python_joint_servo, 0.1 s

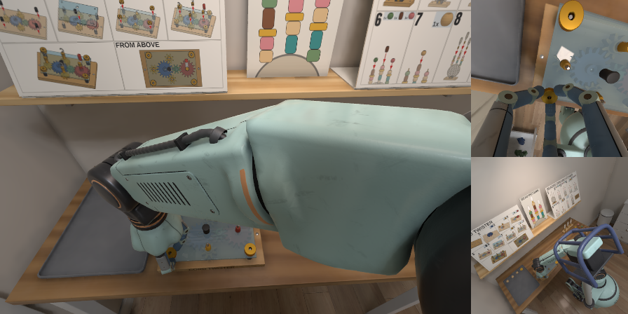R joints -53 9 103 -13 61 166, 305 342 58, 0 0 -100, -30 -95 0, 20, tips 0 -18 146, 16 7 146, -15 11 146. Torso joints 28. Base. Head -3 42. Camera 105 206 518, 74 -4 -67, -5 -100 0
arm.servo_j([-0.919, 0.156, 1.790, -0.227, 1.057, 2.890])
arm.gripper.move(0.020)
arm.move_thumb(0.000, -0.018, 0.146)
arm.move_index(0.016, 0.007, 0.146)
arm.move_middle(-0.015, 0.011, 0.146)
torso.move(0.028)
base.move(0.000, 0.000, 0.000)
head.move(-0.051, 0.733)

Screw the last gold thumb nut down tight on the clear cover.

arm.servo_j([-0.919, 0.155, 1.789, -0.227, 1.058, 2.897])
arm.gripper.move(0.007)
arm.move_thumb(0.000, -0.017, 0.146)
arm.move_index(0.017, 0.006, 0.146)
arm.move_middle(-0.014, 0.012, 0.146)
